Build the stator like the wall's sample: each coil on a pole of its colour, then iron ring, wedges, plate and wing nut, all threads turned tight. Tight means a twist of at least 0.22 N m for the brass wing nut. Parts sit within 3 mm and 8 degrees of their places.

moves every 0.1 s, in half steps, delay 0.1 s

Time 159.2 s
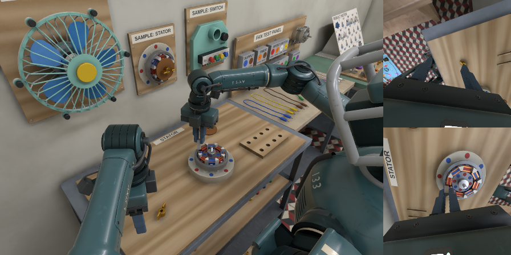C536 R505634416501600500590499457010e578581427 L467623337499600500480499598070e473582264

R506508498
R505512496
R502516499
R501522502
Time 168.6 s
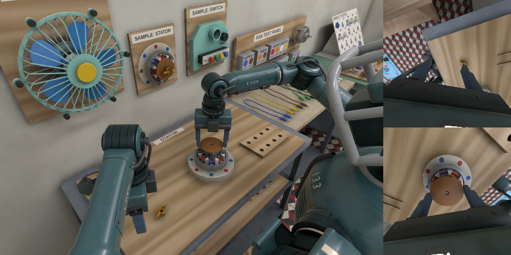C536 R515634411501600501600499494076e586580432 L467623337499600500480499598070e473582264

R500516500
R500518500
R500518500
R500514500
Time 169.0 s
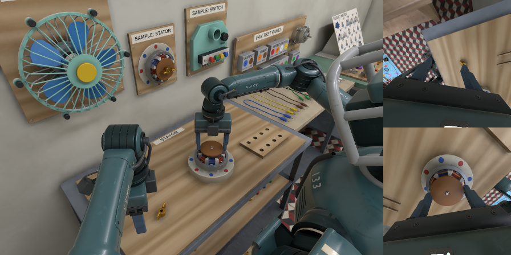C536 R515638411501600501600499494076e586582433 L467623337499600500480499598070e473582264

R500510500
R500506500
hold
hold
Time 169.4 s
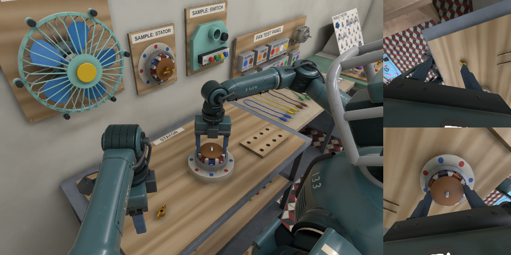C536 R515639411501600501600499494076e586583433 L467623337499600500480499598070e473582264

R500500500500500500510
R500500500500500500508
hold
hold
hold
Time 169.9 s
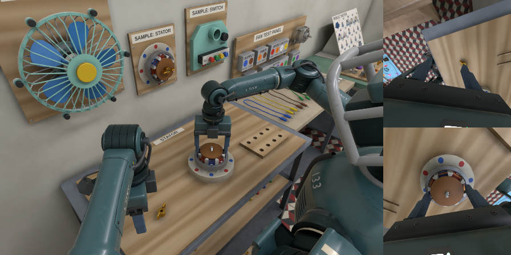C536 R515639411501600501600499494084e586583433 L467623337499600500480499598070e473582264

hold
R500488500 L501502504500508500464
R501476502e503482495 L502506509500520500500
R508472504 L504514515500538500500
R520472509 L506520521500554500500
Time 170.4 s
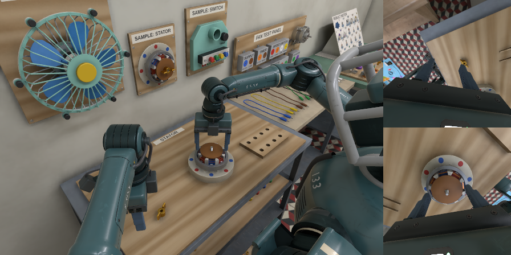C536 R516635411501600501600499494084e587580433 L468625339499600500496500600051e472582265

R542480520 L510524528500570500500
R564486531 L511528532502584499500e493492526
R584488543 L511530535500590500500
R597488547 L511530535501592502500
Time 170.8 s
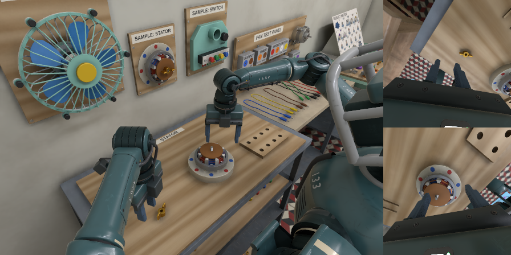C536 R532631419501600501600499494084e600578439 L470632347499600500561500579034e470580272

R602488549 L511532535503590500500
R602488549e607504521 L511532535502592499500
R603488548e607506511 L511530535500592500500
R604488549e607514506 L511530535500590500500
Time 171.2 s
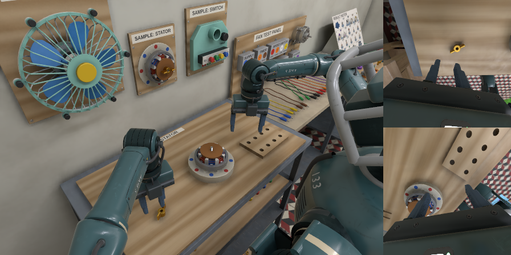C536 R552629428501600501600500494084e625580444 L472638354499600501596500530034e468582279

R603488551e605522500 L511528532500584500500
R603488551e603522491 L510526528500574500500
R603488551 L508522522503558500500
R600486547 L504518515503540500500
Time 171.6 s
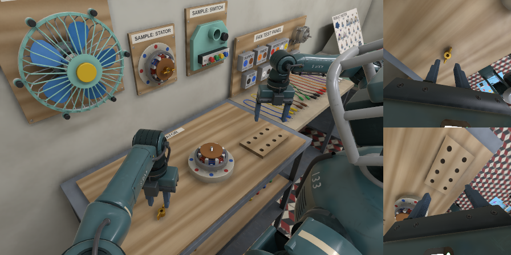C536 R575626439500600500600500494084e648585442 L474644361499600501597501474034e466583286

R588488542 L502520509500522500500
R572492535 L500520503500508500500
R549494525 L500514500
R530496514
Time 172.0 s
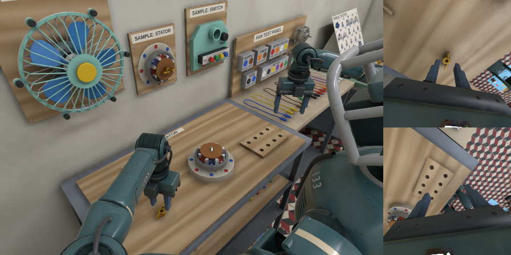C536 R591624446501600500600499494084e662591438 L474647362499600501593501465034e466584288

R513498507
hold
hold
hold
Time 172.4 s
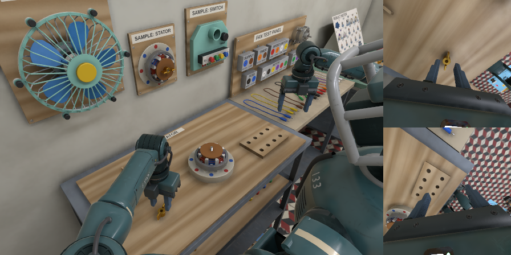C536 R593624447501600500600499494084e663592437 L474647362499600501594501465034e466584288

R500500500
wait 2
L499506498
L499516498498500501500
L499528498e499502506
L497536500
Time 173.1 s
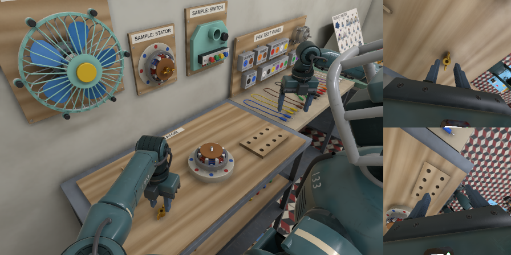C536 R593624447501600500600499494084e663592437 L474650362499600500594501465034e466585288

L497530500
L500522500
hold
hold
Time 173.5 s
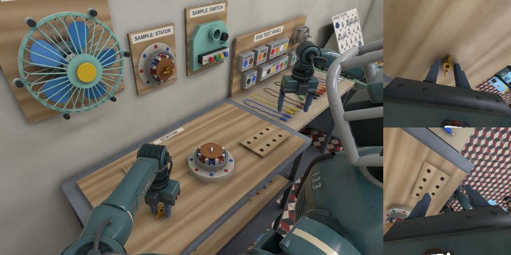C536 R593624447501600500600499494084e663592437 L474656362499600500594501465034e465586289

hold
L500500500500500500466
hold
hold
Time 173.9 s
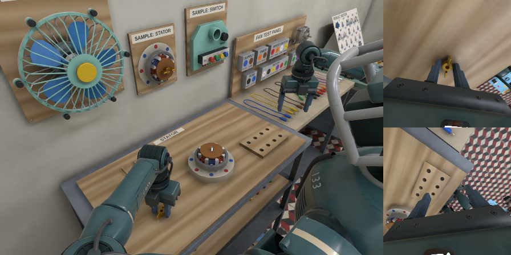C536 R593624447501600500600499494084e663592437 L474656362499600500594501465022e465586289

hold
hold
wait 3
L500490500
L500478500
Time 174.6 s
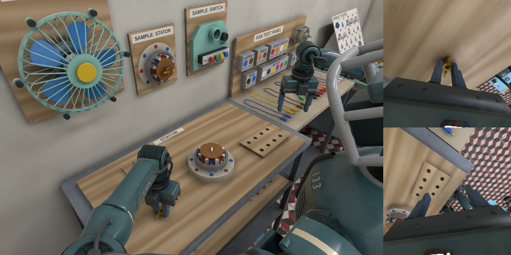C536 R593624447501600500600499494084e663592437 L474655362499600500594501465021e465586289

L505460506
L514450517
L529456536
L544464554e509468559
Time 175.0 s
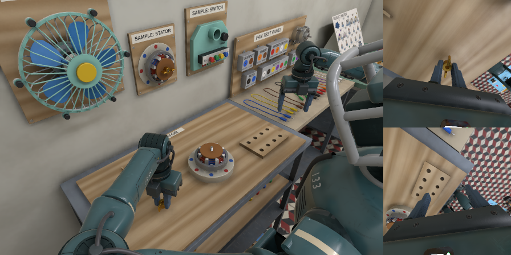C536 R593624447501600500600499494084e663592437 L479645367499600500594501465021e466582292

L555468568e516466580
L564468579e522466588
L568470581
L568470581
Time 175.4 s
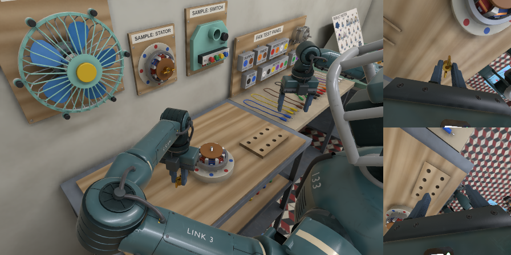C536 R593624447501600500600499494084e663592437 L491639382499600500594501465021e471575311

L565470581
L565470581
L563470578
L557474570
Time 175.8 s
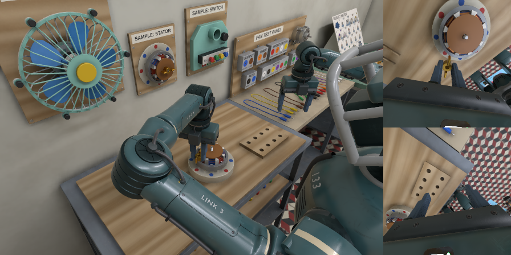C536 R593624447501600500600499494084e663592437 L506632400499600500594501465021e480572330

L545480556
L533486540
L518496522e519494520
L508506509
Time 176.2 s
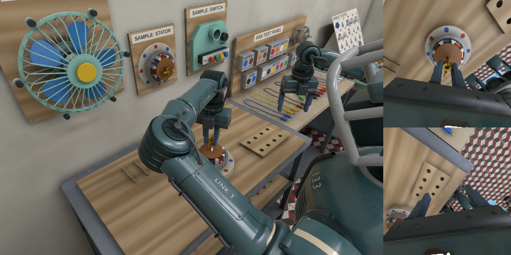C536 R593624447501600500600499494084e663592437 L513629410499600500594501465021e487571340

hold
hold
hold
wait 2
L500504500
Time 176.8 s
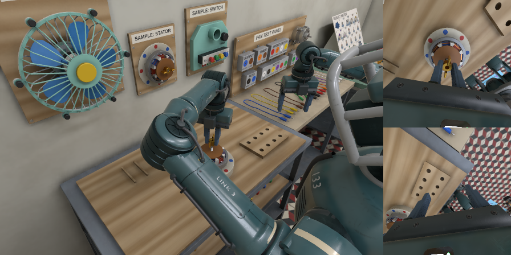C536 R593624447501600500600499494084e663592437 L513630410499600500594501465021e487571340

L499508498
L499510498
L499510498
L500512500500502500500
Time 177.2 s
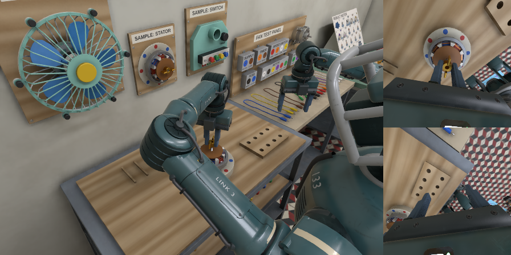C536 R593624447501600500600499494084e663592437 L513632410499600500594501465021e487572340

L500512500
L500512500
L500512500
L500512500
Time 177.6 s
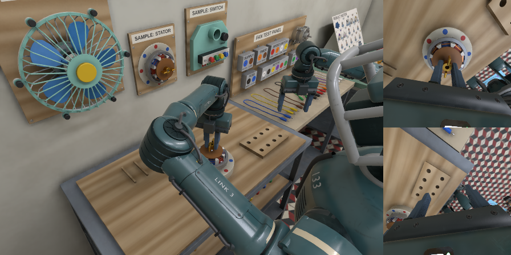C536 R593624447501600500600499494084e663592437 L513635410499600500593501464021e486573340

L500508500
L500506500
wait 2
L500506500500546500500
L500506500500592500500
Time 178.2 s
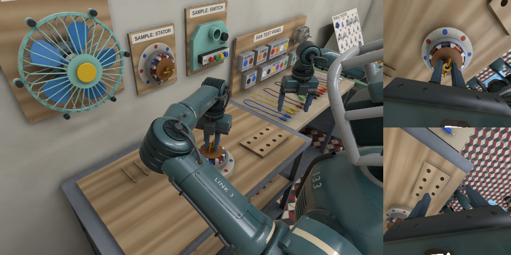C536 R593624447501600500600499494084e663592437 L513635410499600500591501459021e486574341

L500506500500608500500
L500506500500612500500e493516501
L500506500500612500500
L502506499500602500500
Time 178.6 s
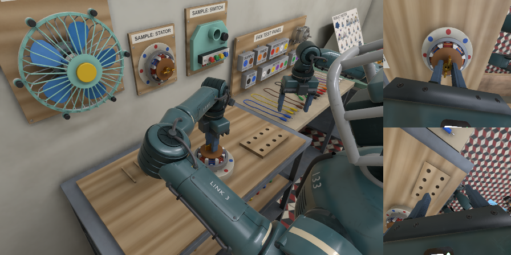C536 R593624447501600500600499494084e663592437 L513635410499600501533501406021e484578341

L502506499500564500500
L502506499500524500500
hold
hold
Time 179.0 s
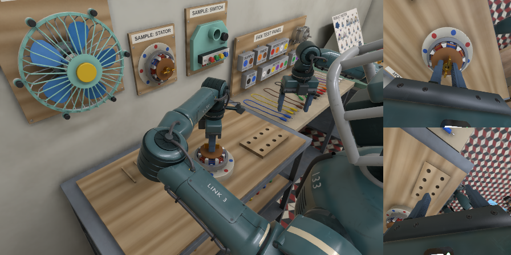C536 R593624447501600500600499494084e663592437 L513635410499600501495501400021e484580341

L502504499500502500510
L502502499500502500507
L502492499
L500478500
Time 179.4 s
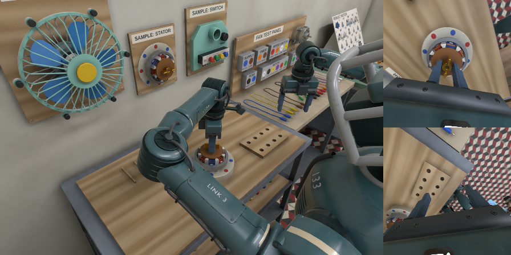C536 R593624447501600500600499494084e663592437 L514635410499600501494501400028e484580341

L500472500
L500474500
L500482500
hold
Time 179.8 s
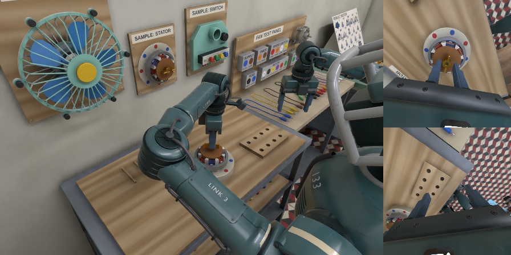C536 R593624447501600500600499494084e663592437 L514630410499600501494501400028e484577341

hold
hold
L500502513500500500472
L500502526
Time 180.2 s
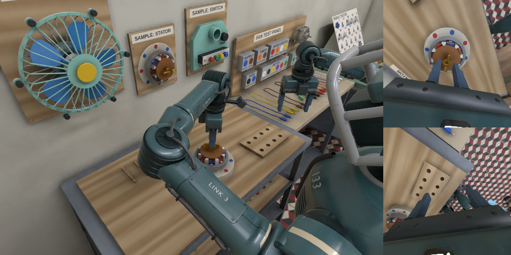C536 R593624447501600500600499494084e663592437 L514629411499600501494501400024e485578341

L498502530
L499502527
L501508517
L504512505500498500500
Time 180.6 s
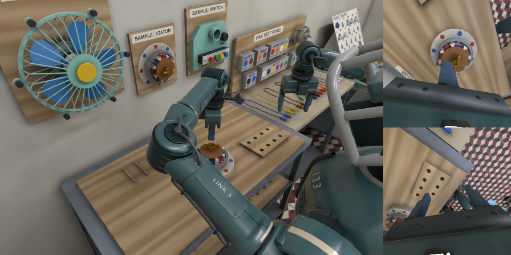C536 R593624447501600500600499494084e663592437 L513630416499600501494501400000e488579346

L515510496500494500500
L525504490500490500500
L526500479500488500500
L523500468500486500500
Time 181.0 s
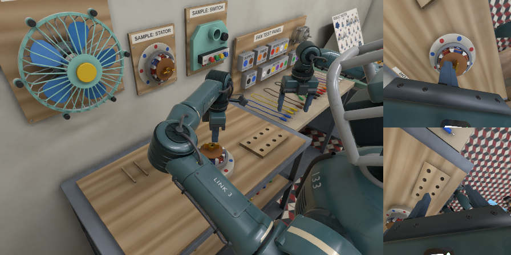C536 R593624447501600500600499494084e663592437 L518632414499600501501501400000e488578345

L510500461500484500500
L499500457500484500500e479486468
L483500463499484498500e478488466
L470500473499486498500
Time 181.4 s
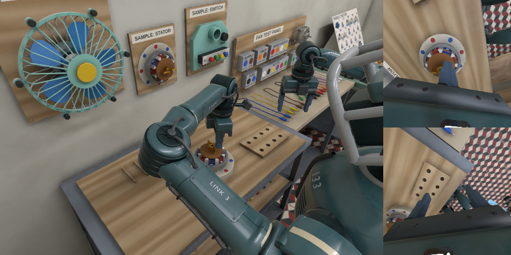C536 R593624447501600500600499494084e663592437 L517632405499600501514501401000e484576339

L460500486500486500500
L456500500500484500500
L460500517500484500500
L471502531498484501500
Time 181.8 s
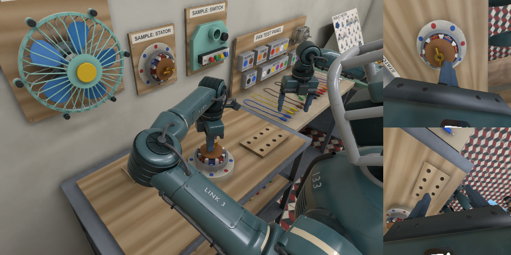C536 R593624447501600500600499494084e663592437 L509632405499600501525501403000e481577336

L486502540498484501500
L498500542501484502500
L515500537501484502500
L530500530500486500500
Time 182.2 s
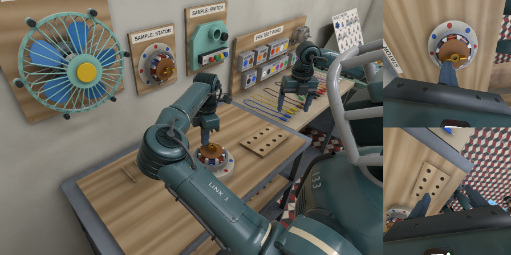C536 R593624447501600500600499494084e663592437 L509632414498600500538501407000e486578342

L538502518500486500500
L542502504502484499500
L540500486502484499500
L534500472500486500500
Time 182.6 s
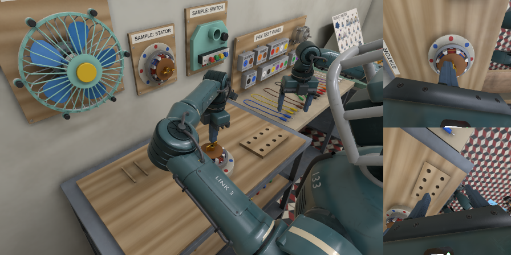C536 R593624447501600500600499494084e663592437 L517632414499600501547501412000e489577345

L521500462500486500500
L506500457500484500500
L487500459499484498500
L474500467499484498500e481490467
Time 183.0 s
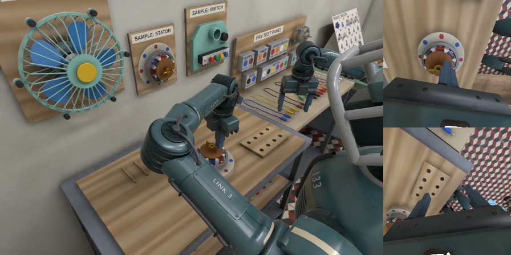C536 R593624447501600500600499494084e663592437 L519632406499600501557502418000e485574339

L462500482500484500500
L458498493498484501500
L459500510498484501500
L466500525500486500500
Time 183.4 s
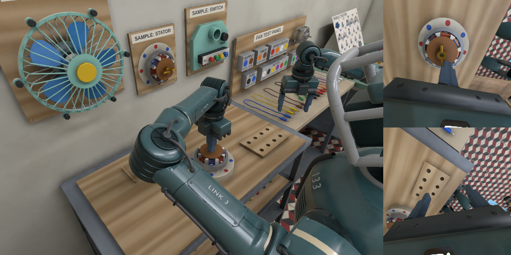C536 R593624447501600500600499494084e663592437 L511632404499600501566501425000e482574335

L478500536500484500500
L490500542500484500500
L507502541501486502500
L521502535501486502500
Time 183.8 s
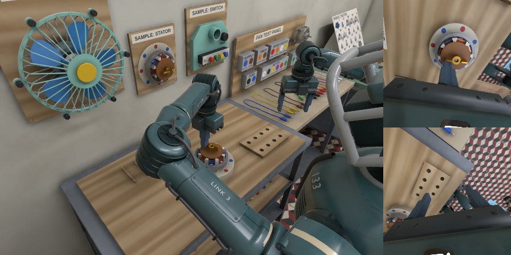C536 R593624447501600500600499494084e663592437 L508632412499600500575501434000e486576341

L518500522
hold
L501500502
hold
